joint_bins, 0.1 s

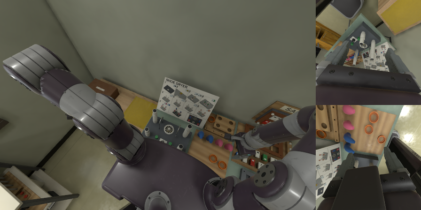R joints 14 14 29 126 1 10 53, 313 -250 307, 1 0 -100, -93 -37 -1, 78. L joints 85 13 34 106 22 50 -157, 144 436 353, 25 -37 -90, 82 57 -1, 94. Torso joints 899. Base. Camera 1 32 980, 47 24 -85, 45 -89 0

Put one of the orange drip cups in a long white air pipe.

129 140 136 120 124 116 131 211 128 128 128 128 128 128 128 255 128 128 128 128
